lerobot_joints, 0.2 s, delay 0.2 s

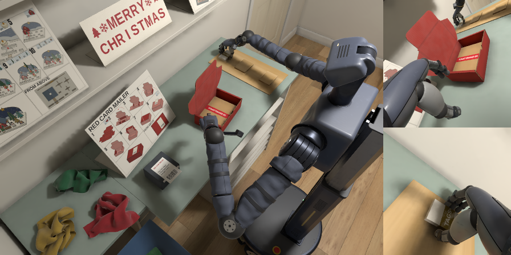R joints 58 30 -29 37 44 -48 -7, 757 -430 886, 11 -1 -99, 99 -6 11, 53, tips 15 13 124, 21 80 125, 4 81 125, -12 82 122, -28 78 110. L joints 15 59 -11 132 73 -62 -3, 438 191 1013, 18 -19 -97, -64 72 -26, 72, tips 15 -4 125, 24 -91 125, 7 -91 125, -10 -40 66, -21 -39 60. Torso joints 717. Base. Camera 41 852 2033, 37 -48 -79, -79 -61 0
{"right_j1.pos": 58.3, "right_j2.pos": 29.9, "right_j3.pos": -28.7, "right_j4.pos": 37.5, "right_j5.pos": 44.2, "right_j6.pos": -48.0, "right_j7.pos": -6.6, "right_grip.pos": 55, "right_thumb_x.pos": 15.0, "right_thumb_y.pos": 12.6, "right_thumb_z.pos": 124.5, "right_index_x.pos": 20.6, "right_index_y.pos": 80.1, "right_index_z.pos": 125.4, "right_middle_x.pos": 3.9, "right_middle_y.pos": 80.5, "right_middle_z.pos": 125.4, "right_ring_x.pos": -12.2, "right_ring_y.pos": 81.5, "right_ring_z.pos": 121.7, "right_little_x.pos": -27.6, "right_little_y.pos": 77.8, "right_little_z.pos": 109.7, "left_j1.pos": 15.2, "left_j2.pos": 58.9, "left_j3.pos": -11.4, "left_j4.pos": 132.3, "left_j5.pos": 73.0, "left_j6.pos": -61.7, "left_j7.pos": -3.2, "left_grip.pos": 75, "left_thumb_x.pos": 14.8, "left_thumb_y.pos": -3.6, "left_thumb_z.pos": 124.6, "left_index_x.pos": 24.1, "left_index_y.pos": -90.8, "left_index_z.pos": 125.0, "left_middle_x.pos": 6.8, "left_middle_y.pos": -91.1, "left_middle_z.pos": 124.7, "left_ring_x.pos": -9.7, "left_ring_y.pos": -40.0, "left_ring_z.pos": 65.9, "left_little_x.pos": -21.4, "left_little_y.pos": -39.0, "left_little_z.pos": 59.6, "t1.pos": 717.4, "forward.pos": 0.0, "left.pos": 0.0, "turn_left.pos": 0.0}

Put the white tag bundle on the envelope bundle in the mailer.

{"right_j1.pos": 58.4, "right_j2.pos": 29.8, "right_j3.pos": -28.7, "right_j4.pos": 37.2, "right_j5.pos": 44.3, "right_j6.pos": -47.9, "right_j7.pos": -6.8, "right_grip.pos": 34, "right_thumb_x.pos": 15.3, "right_thumb_y.pos": 20.7, "right_thumb_z.pos": 123.4, "right_index_x.pos": 20.6, "right_index_y.pos": 74.1, "right_index_z.pos": 124.8, "right_middle_x.pos": 3.8, "right_middle_y.pos": 76.4, "right_middle_z.pos": 124.9, "right_ring_x.pos": -12.3, "right_ring_y.pos": 74.3, "right_ring_z.pos": 121.4, "right_little_x.pos": -27.7, "right_little_y.pos": 73.8, "right_little_z.pos": 109.3, "left_j1.pos": 15.2, "left_j2.pos": 58.8, "left_j3.pos": -11.5, "left_j4.pos": 132.3, "left_j5.pos": 73.0, "left_j6.pos": -61.8, "left_j7.pos": -3.2, "left_grip.pos": 76, "left_thumb_x.pos": 14.8, "left_thumb_y.pos": -3.3, "left_thumb_z.pos": 124.6, "left_index_x.pos": 24.5, "left_index_y.pos": -90.6, "left_index_z.pos": 124.9, "left_middle_x.pos": 6.8, "left_middle_y.pos": -91.2, "left_middle_z.pos": 124.7, "left_ring_x.pos": -9.8, "left_ring_y.pos": -40.0, "left_ring_z.pos": 65.6, "left_little_x.pos": -21.2, "left_little_y.pos": -39.0, "left_little_z.pos": 59.6, "t1.pos": 717.3, "forward.pos": 0.0, "left.pos": 0.0, "turn_left.pos": 0.0}
